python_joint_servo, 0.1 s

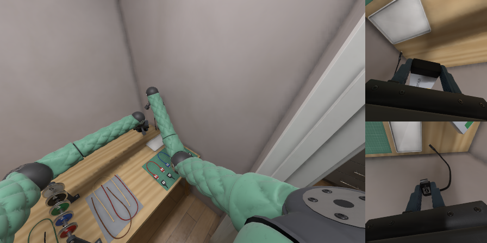R joints 47 -9 -2 72 -17 -100 49, 1011 -152 1102, 33 -18 -93, 72 68 12, 21. L joints 65 22 -78 81 43 -73 56, 939 10 999, 46 -2 -89, 8 100 2, 60. Torso joints 877. Base. Camera 137 -30 1651, 74 -28 -61, -35 -94 0
right.servo_j([0.816, -0.149, -0.039, 1.255, -0.300, -1.744, 0.858])
right.gripper.move(0.021)
left.servo_j([1.126, 0.386, -1.355, 1.421, 0.751, -1.275, 0.973])
left.gripper.move(0.060)
torso.move(0.877)
base.move(0.000, 0.000, 0.000)

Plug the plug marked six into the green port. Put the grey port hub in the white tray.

right.servo_j([0.823, -0.152, -0.040, 1.238, -0.300, -1.733, 0.864])
right.gripper.move(0.000)
left.servo_j([1.143, 0.411, -1.367, 1.451, 0.787, -1.206, 0.825])
left.gripper.move(0.050)
